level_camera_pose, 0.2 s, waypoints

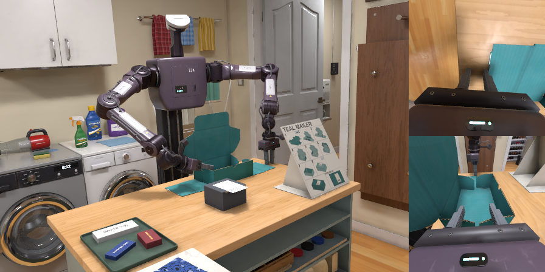R -14 438 1495, 77 34 54, 59 -5 -81, 58. L 310 503 1732, 1 100 1, -81 1 -59, 28. Base. Camera 1366, -1 20 98, 100 5 0
R496610624577534554559495419058 L577626683501600501419501441028 B500500500

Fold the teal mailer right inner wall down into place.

R497613625577534553558495419058 L576624682500600501419500441030
